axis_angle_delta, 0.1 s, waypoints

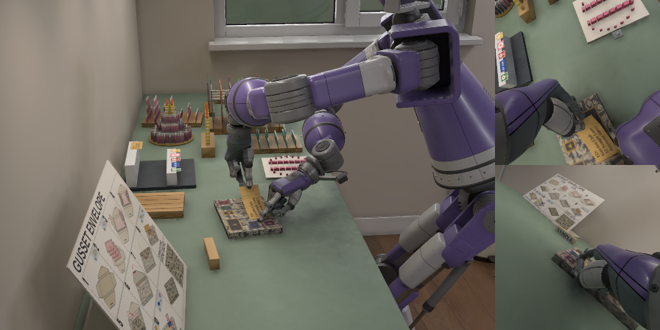R 377 201 -2, 28 29 -92, 66 63 40, 0, tips 33 78 94, 29 110 121, 5 40 64, -10 38 59. L 464 151 71, -29 48 -83, -45 69 56, 0, tips 15 -40 124, 24 -51 125, 6 -52 125, -10 -43 56. Base. Camera 132 1612 730, 21 -90 -37, -98 -22 -1

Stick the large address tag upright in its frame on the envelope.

right position: 0.1 -0.7 -1.5; rotation: -0.78 0.52 -0.34 4.0; thumb: 0.0 0.0 0.1; index: -0.5 -2.9 0.5; middle: 0.0 0.0 0.0; ring: 0.0 -0.1 0.0
left position: 0.2 0.1 -0.1; rotation: -0.90 -0.41 0.18 0.2; thumb: 0.1 -1.1 -0.4; index: -0.1 0.5 -0.1; middle: 0.0 0.6 -0.3; ring: 0.0 0.1 0.0
base: 0.0 0.0 0.0
